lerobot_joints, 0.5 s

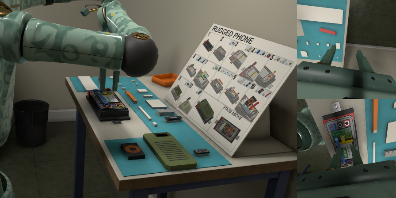R joints 101 21 -81 114 -135 123 -41, 439 -42 65, 0 -1 -100, 100 2 0, 27. L joints 114 60 -88 111 138 -119 86, 501 291 113, 0 0 -100, 11 99 0, 58. Torso joints 182. Base. Camera 167 -1055 403, 35 88 -33, 94 -34 10
{"right_j1.pos": 100.8, "right_j2.pos": 20.7, "right_j3.pos": -81.0, "right_j4.pos": 113.7, "right_j5.pos": -134.8, "right_j6.pos": 123.3, "right_j7.pos": -41.3, "right_grip.pos": 24, "left_j1.pos": 114.3, "left_j2.pos": 59.7, "left_j3.pos": -87.9, "left_j4.pos": 110.9, "left_j5.pos": 137.5, "left_j6.pos": -119.4, "left_j7.pos": 85.7, "left_grip.pos": 53, "t1.pos": 181.5, "forward.pos": 0.0, "left.pos": 0.0, "turn_left.pos": 0.0}

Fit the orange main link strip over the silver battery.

{"right_j1.pos": 102.0, "right_j2.pos": 8.9, "right_j3.pos": -84.3, "right_j4.pos": 88.0, "right_j5.pos": -134.0, "right_j6.pos": 116.8, "right_j7.pos": -51.4, "right_grip.pos": 24, "left_j1.pos": 114.3, "left_j2.pos": 59.7, "left_j3.pos": -87.9, "left_j4.pos": 110.8, "left_j5.pos": 137.5, "left_j6.pos": -119.4, "left_j7.pos": 85.6, "left_grip.pos": 53, "t1.pos": 181.5, "forward.pos": 0.0, "left.pos": -0.1, "turn_left.pos": 0.0}
